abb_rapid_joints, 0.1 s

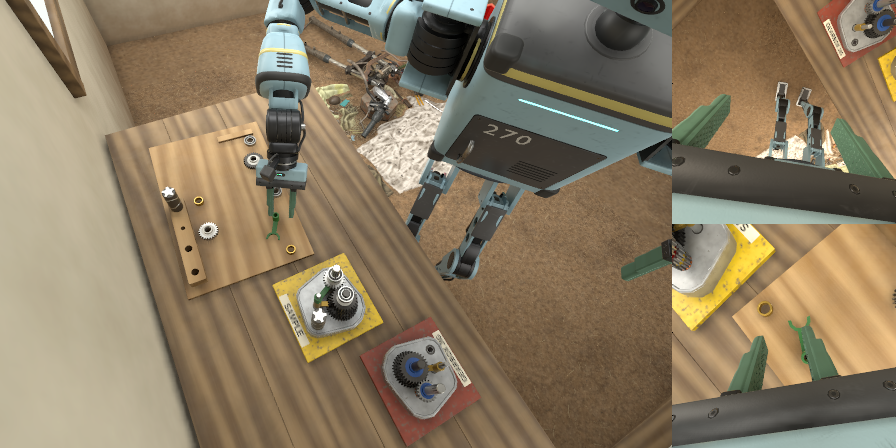R joints 109 107 -122 126 -115 34 10, 333 -465 860, 48 15 -86, 29 -96 -1, 38. L joints 119 39 -66 113 109 -114 79, 394 177 1181, 0 0 -100, 0 -100 0, 110. Torso joints 460. Base. Camera 724 -252 1624, -47 -9 -88, -34 93 9
T_ROB_R: MoveAbsJ [109.4,106.8,-121.9,125.6,-115.4,34.2,10.1], vmax, fine, tool0;
T_ROB_R: g_MoveTo 38.2;
T_ROB_L: MoveAbsJ [118.6,39.4,-65.6,112.6,109.4,-114.4,79.0], vmax, fine, tool0;
T_ROB_L: g_MoveTo 110.0;
Set_torso [460.3];
Set_base [0.0,0.0,0.0];

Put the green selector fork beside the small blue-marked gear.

T_ROB_R: MoveAbsJ [106.3,107.3,-124.2,121.5,-113.2,28.1,3.7], vmax, fine, tool0;
T_ROB_L: MoveAbsJ [118.7,39.4,-65.6,112.6,109.4,-114.5,79.0], vmax, fine, tool0;
Set_base [-0.1,0.1,0.0];
